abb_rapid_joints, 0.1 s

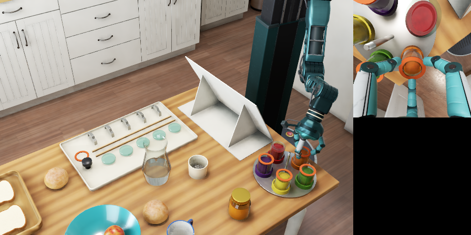R joints 31 29 86 -21 -81 -150, 496 -293 84, 0 0 -100, -44 90 0, 52, tips 0 -34 152, 30 17 152, -30 17 152. Torso joints 633. Base. Camera 1276 -1162 1155, -70 30 -65, 40 92 0
MoveAbsJ [30.8,29.0,86.0,-20.9,-80.5,-149.7], vmax, fine, tool0;
g_MoveTo 52.1;
Set_thumb [0.0,-33.8,152.3];
Set_index [29.7,17.1,152.1];
Set_middle [-30.2,17.5,151.9];
Set_torso [633.2];
Set_base [0.0,0.0,0.0];

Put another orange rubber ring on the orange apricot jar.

MoveAbsJ [30.8,29.0,86.1,-21.0,-80.6,-149.7], vmax, fine, tool0;
g_MoveTo 52.7;
Set_thumb [0.0,-34.8,152.4];
Set_index [30.2,16.7,152.2];
Set_middle [-30.4,16.5,152.0];
